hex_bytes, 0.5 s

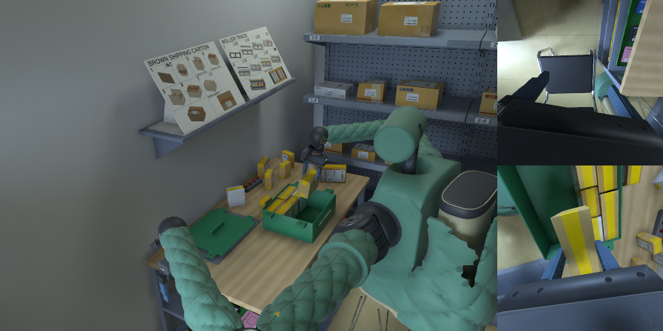R 244 890 1667, -14 99 9, -84 -17 52, 55. L -254 881 955, 0 100 0, 69 0 72, 110. Base. Camera 1103, -2 44 90, 100 5 0

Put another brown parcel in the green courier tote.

84D7D37FB7FB8108089B08018057FE800800800000800800800
